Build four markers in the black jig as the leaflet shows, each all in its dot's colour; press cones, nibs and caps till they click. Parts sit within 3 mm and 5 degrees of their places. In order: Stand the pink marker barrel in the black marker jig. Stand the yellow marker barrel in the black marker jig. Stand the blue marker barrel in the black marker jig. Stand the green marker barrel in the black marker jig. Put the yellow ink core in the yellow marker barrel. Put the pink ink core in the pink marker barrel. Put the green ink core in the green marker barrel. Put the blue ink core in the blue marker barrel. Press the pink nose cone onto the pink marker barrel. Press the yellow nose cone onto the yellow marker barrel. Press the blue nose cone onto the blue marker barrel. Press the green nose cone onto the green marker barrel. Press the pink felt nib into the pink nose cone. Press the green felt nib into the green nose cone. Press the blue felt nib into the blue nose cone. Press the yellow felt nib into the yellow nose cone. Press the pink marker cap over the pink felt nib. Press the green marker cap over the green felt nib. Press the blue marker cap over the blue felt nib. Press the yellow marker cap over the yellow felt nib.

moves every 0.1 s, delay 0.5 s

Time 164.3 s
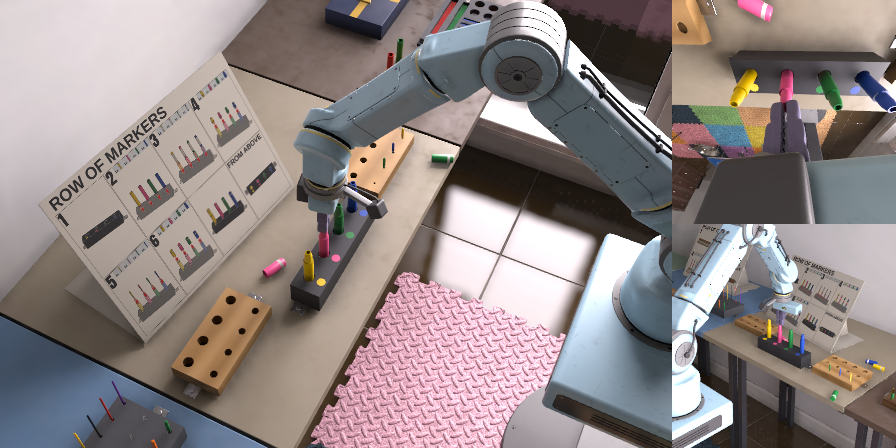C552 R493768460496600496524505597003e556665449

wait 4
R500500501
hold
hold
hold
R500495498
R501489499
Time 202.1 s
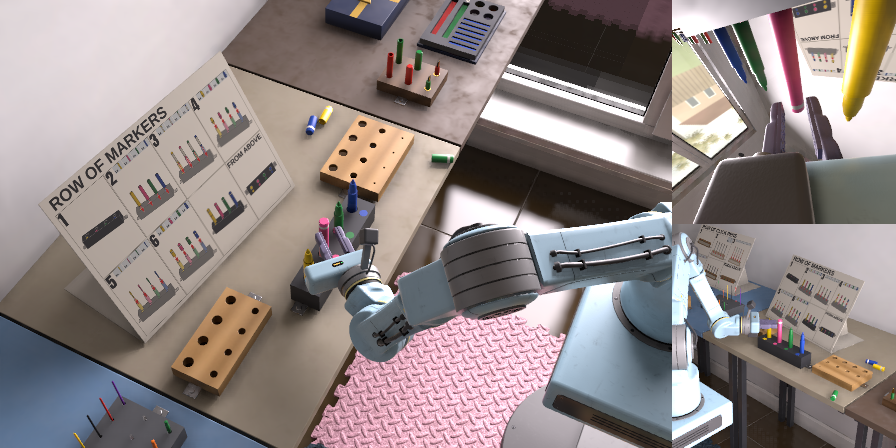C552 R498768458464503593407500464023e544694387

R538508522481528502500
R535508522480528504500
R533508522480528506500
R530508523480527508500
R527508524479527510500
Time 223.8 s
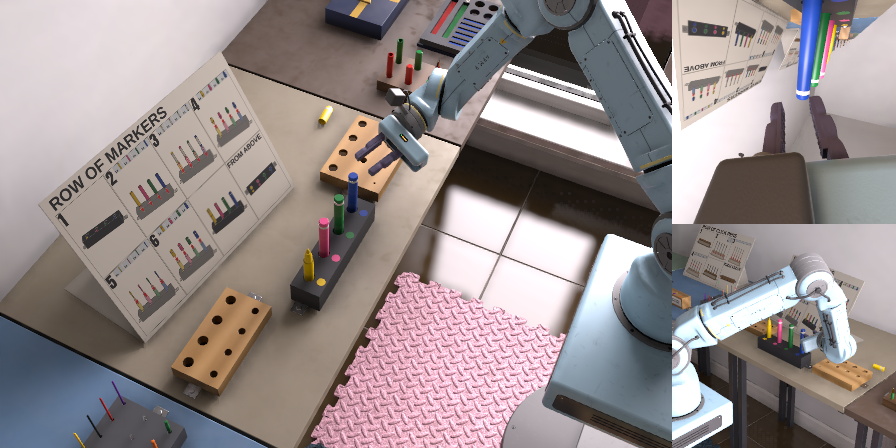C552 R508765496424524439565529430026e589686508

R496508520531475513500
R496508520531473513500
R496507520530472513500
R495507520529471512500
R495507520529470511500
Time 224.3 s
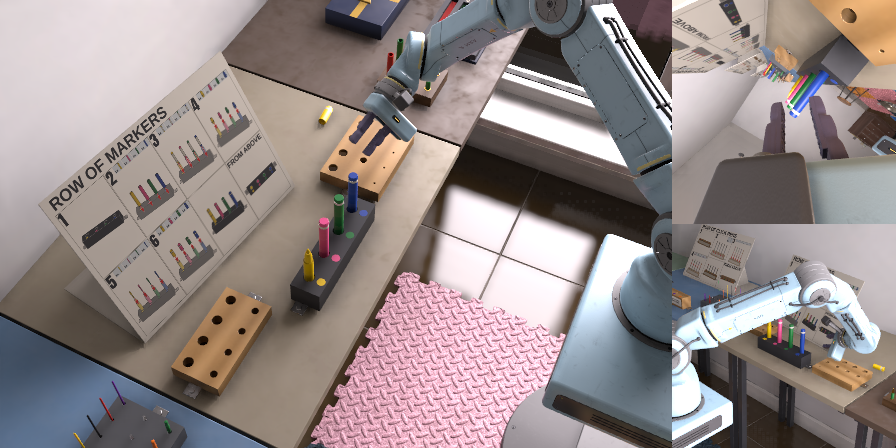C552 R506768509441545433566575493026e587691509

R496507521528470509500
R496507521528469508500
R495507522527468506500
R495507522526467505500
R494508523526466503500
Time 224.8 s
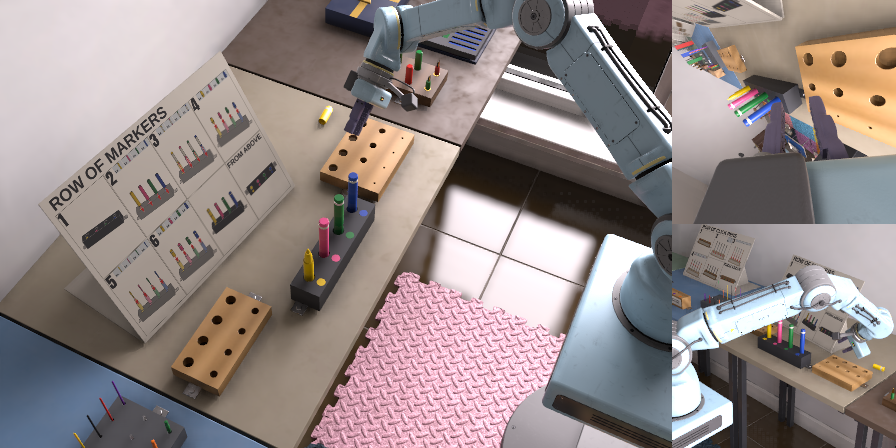C552 R504773521460570441530571563026e581696508

R495508524526466502500
R494509526525465500500
R494509527524466498500
R493512527523467496500
R493513525521470495500
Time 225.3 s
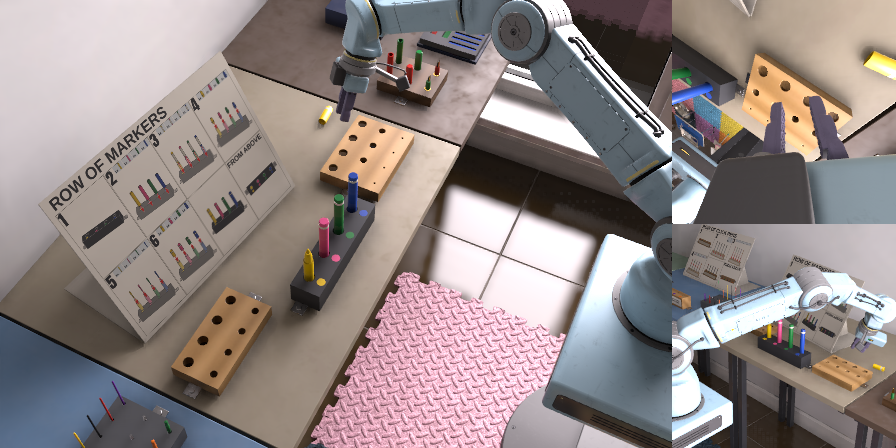C552 R501776533478591465472529592026e573700504

R494514520517476496500
R495515514512483497500
R497513507506491498500
R499512502
R500506500
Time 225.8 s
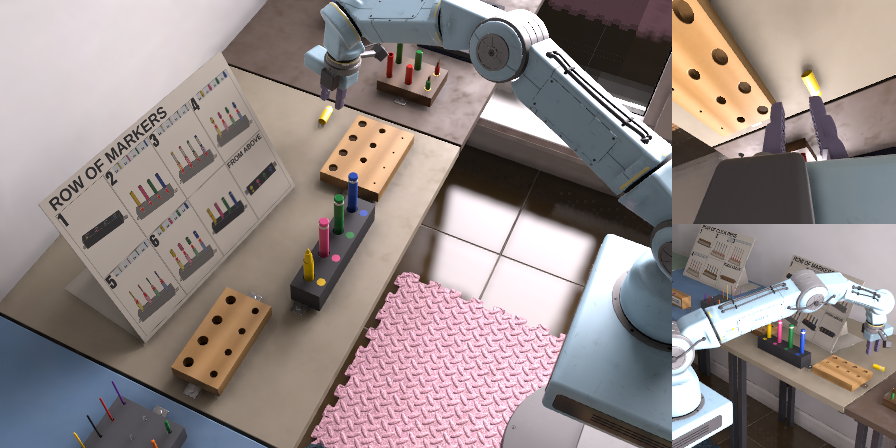C552 R498781547492600500421493560026e564706499

hold
hold
hold
hold
R500504500500499500500
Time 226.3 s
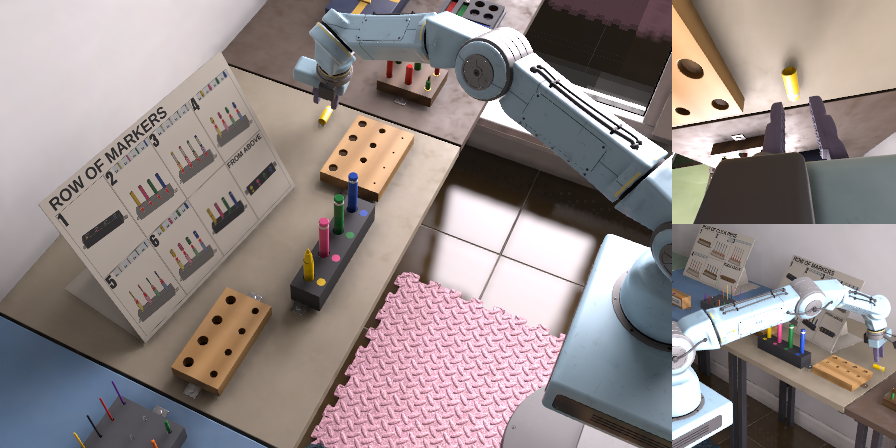C552 R496788553495598517407489535026e560712498

R499510500500499499500
R498515500500499499500
R498516500
R498514501
R498513501
R497508500
R498503500
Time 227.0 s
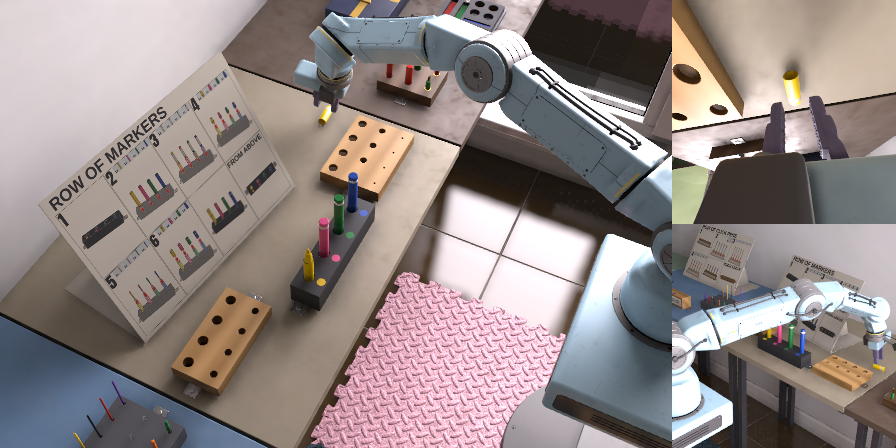C552 R496790553495598517407489534026e560714498

R498500501
hold
hold
R500500500500500500474
hold
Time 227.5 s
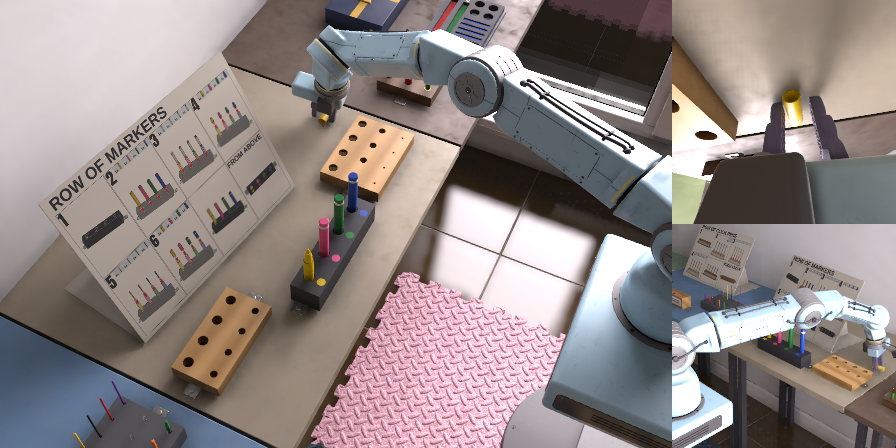C552 R495797553495599516406490534026e558721497

hold
hold
hold
hold
hold
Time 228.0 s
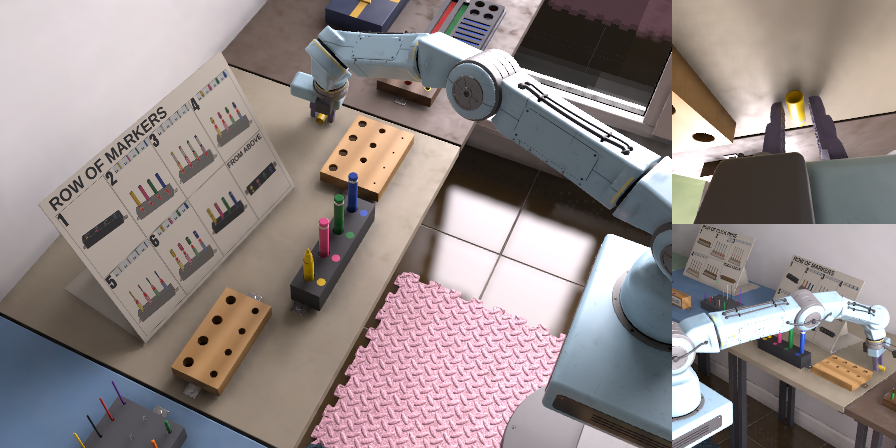C552 R494797554495599517406490534022e558723497

hold
R501490498500500499500
R502480494500500497500
R503471482501498492500
R503469470503497486500
R501468460506497482500
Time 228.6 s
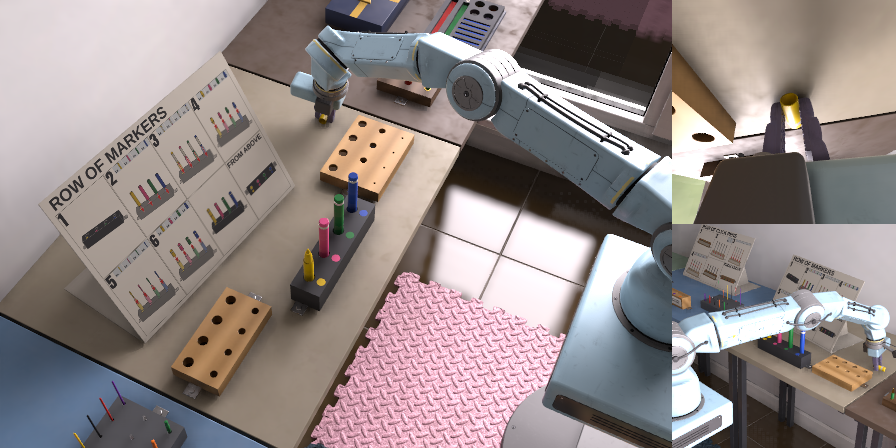C552 R494797554495599517406490534015e558723497

R501469455509496480500
R501469454513495479500
R501469454516495479500
R500471456519495480500
R499471457522494483500
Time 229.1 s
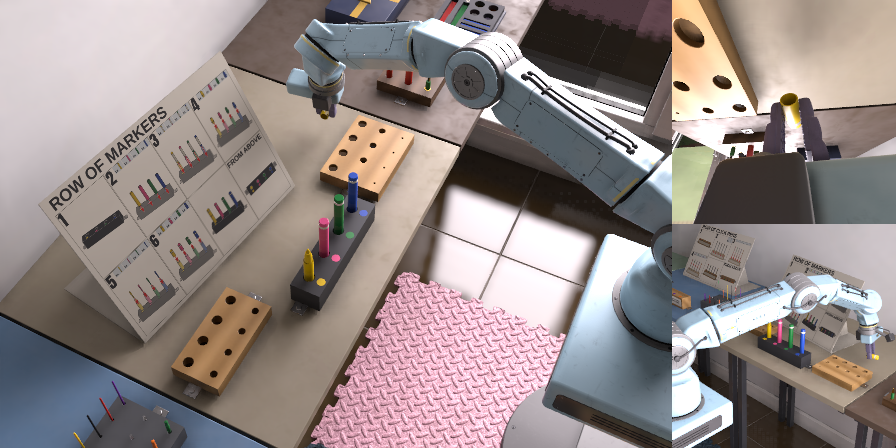C552 R495785544509598520405502531015e556711492

R498472456525492486500
R498474456527491489500
R497477455528489493500
R495478454528488496500
R494481452527487499500
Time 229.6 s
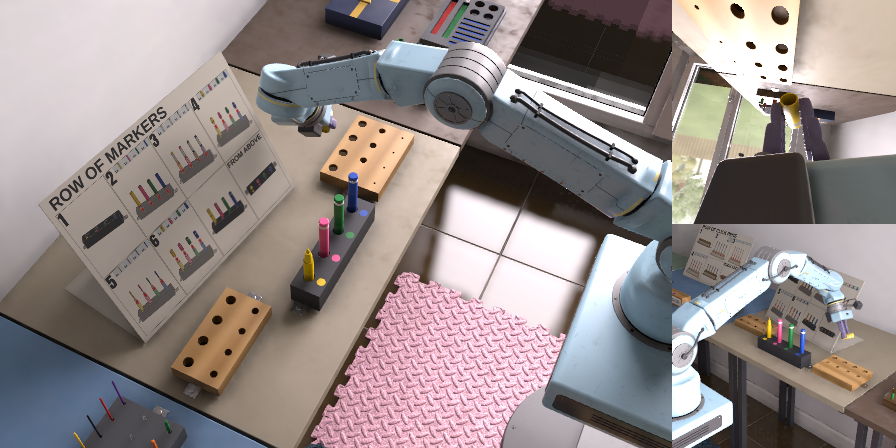C552 R496769520539579548408528527015e544696467

R494484451525485502500e501496442
R494487449524484504500e504498444
R493489447522483506500e505503445
R492493446520483507500e507507446
R494495445518484508500e508510449
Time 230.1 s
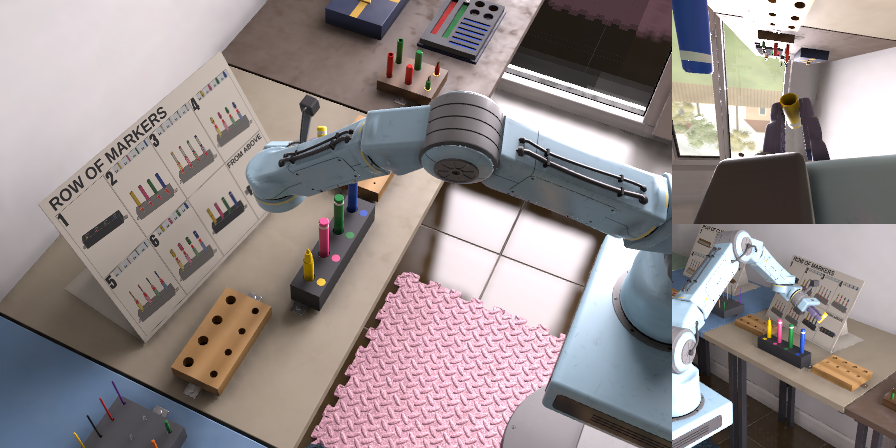C552 R494756496534540585407527525015e538687434

R494501446515485508500
R494509451511486507500
R495518466508489505500
R497523480505493503500
R499520493503497502500
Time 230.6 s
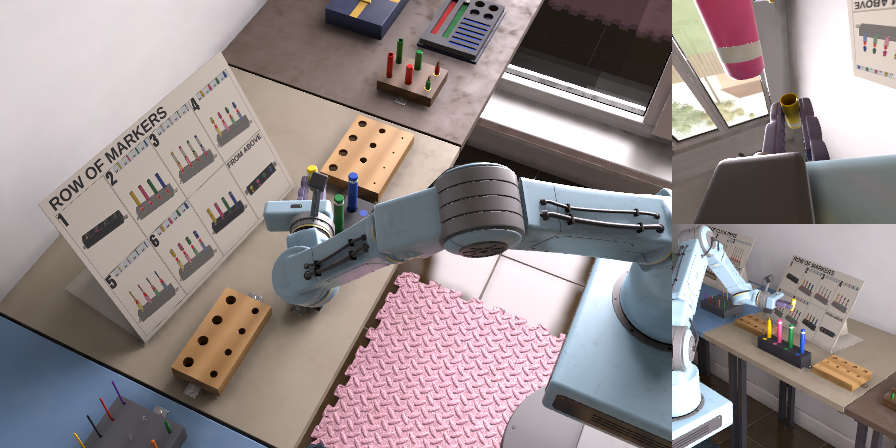C552 R491750468504504600401510503015e541687404

R500514497501498501500
R500507499
hold
hold
hold
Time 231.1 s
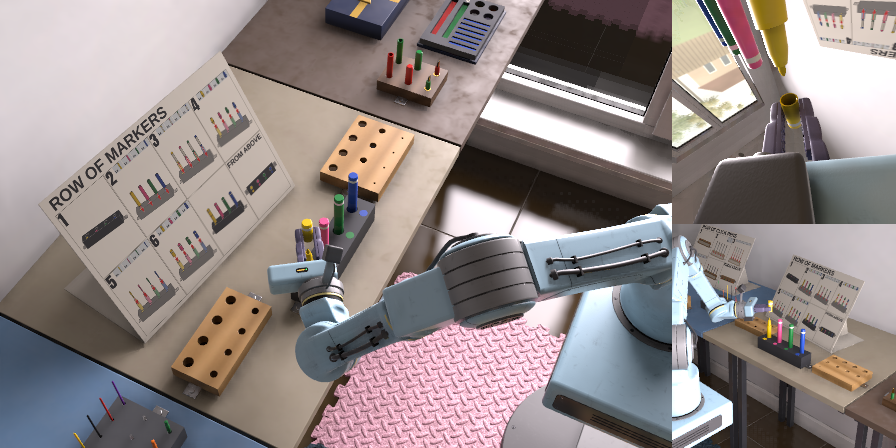C552 R489757449485487598401501485015e543697385

hold
R500504501499500500500
R501509501499500501500
R501512501
R500513500
R500515500
R500516500
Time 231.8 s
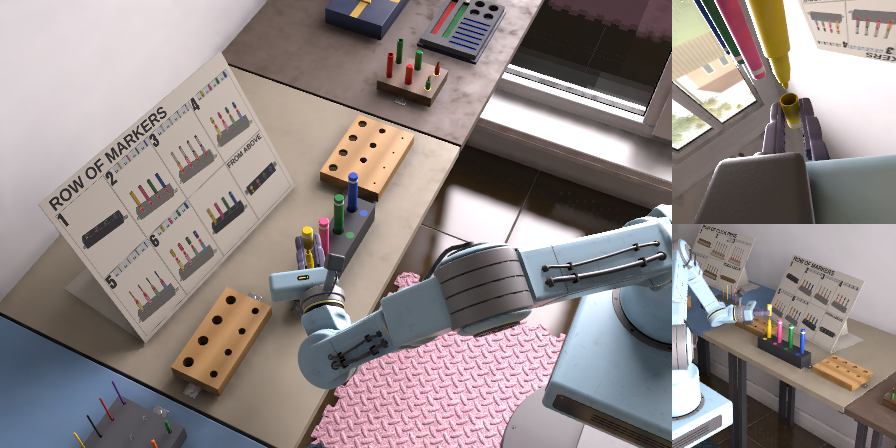C552 R489760448483487598401501483015e542700384

R500513500
R500510500
R500507500
R500506500
R500507500
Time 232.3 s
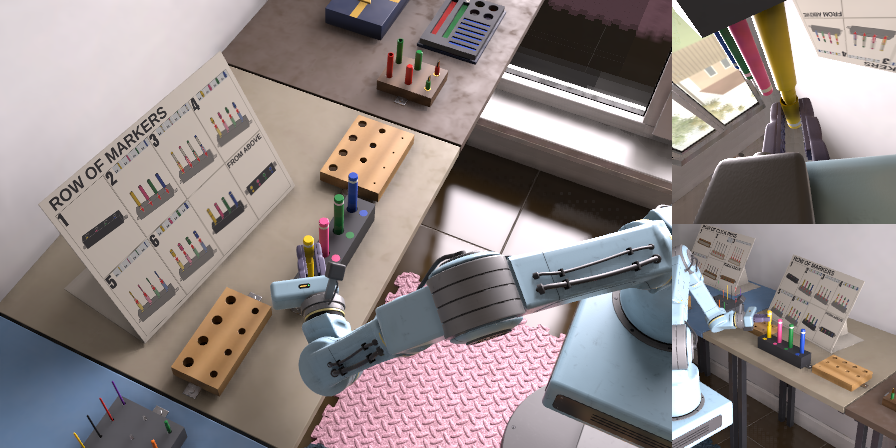C552 R489767449484487598401500483015e541705385

R500508500499500499500
hold
hold
R500505500
R501501500
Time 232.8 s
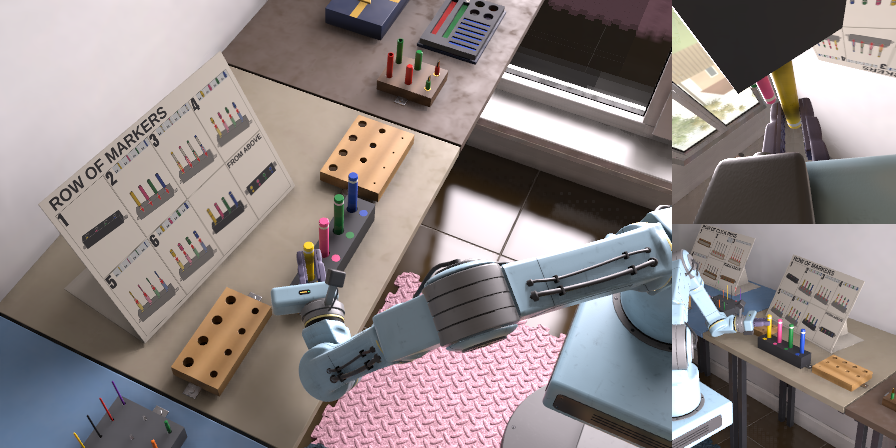C552 R489771449484487598401499483015e539709385

hold
hold
R500501500
hold
R500501500500500500510
R500501500500500500507
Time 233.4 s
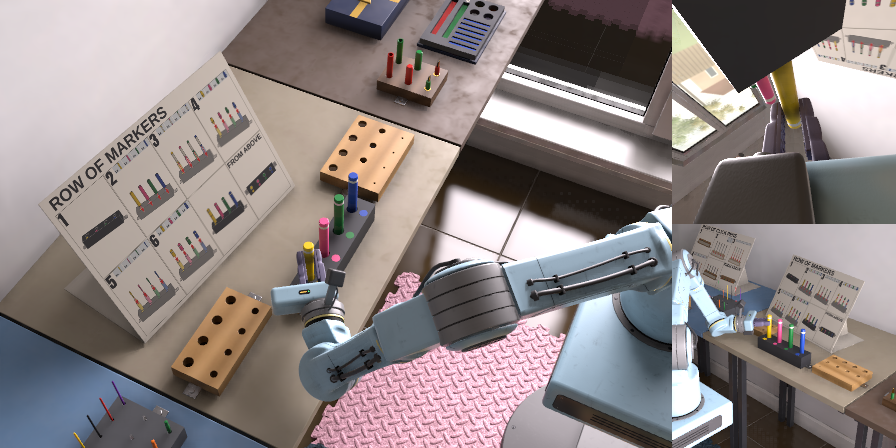C552 R489771449484488598401499483015e540709385

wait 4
R503496493
R505490485500500500540
R505481480500500500540
R503474480500500500540e511477492
R503469479500500500540
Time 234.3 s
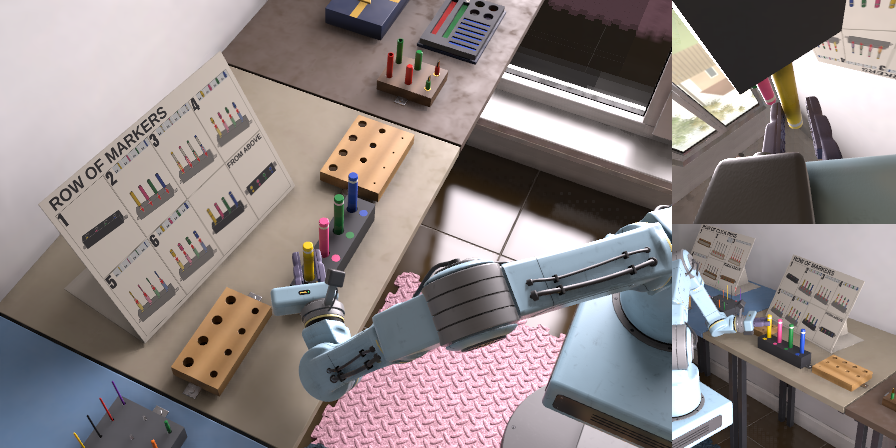C552 R489771449484488598401500483023e540709385

R503469480500501500528
R503474484500501500500
R502482489
R501491494
hold
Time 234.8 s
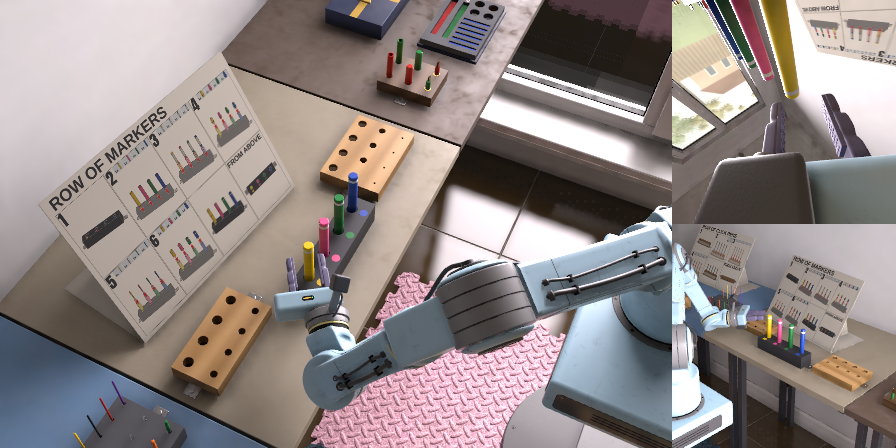C552 R491764441483488598401499483044e544702381

R500500501
hold
hold
hold
hold
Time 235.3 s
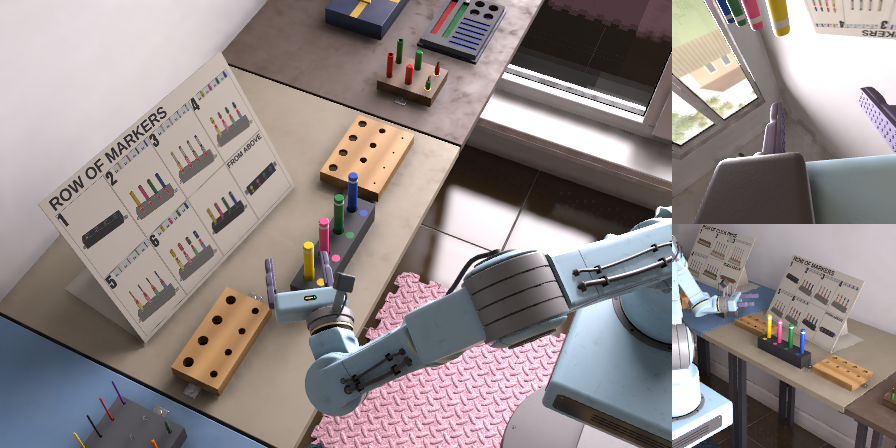C552 R492752434484488598401500484072e549693377

hold
hold
hold
hold
hold
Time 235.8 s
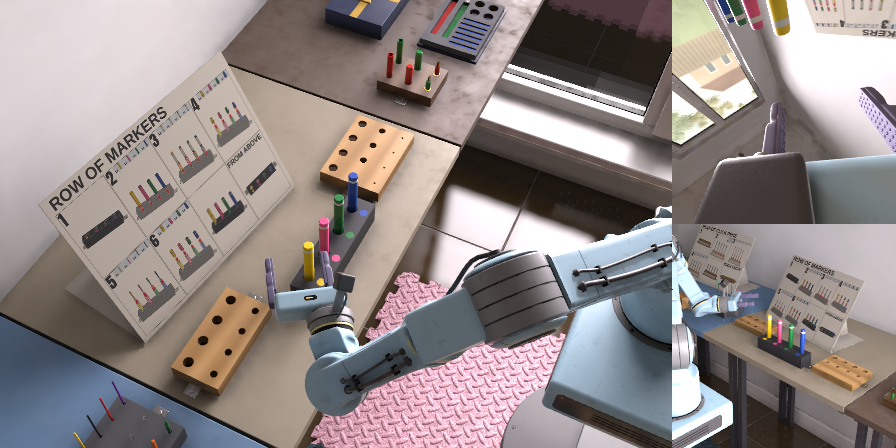C552 R492752434484488598401500484072e549693377

hold
hold
hold
hold
hold
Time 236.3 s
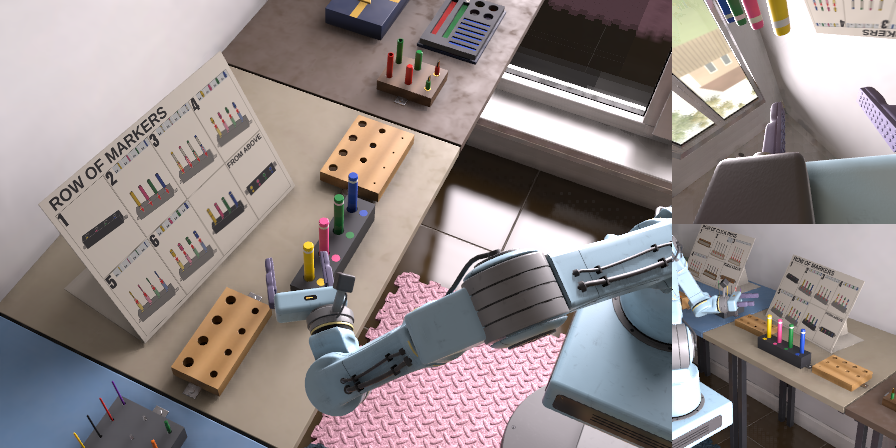C552 R492752434484488598401500484072e549693377

done
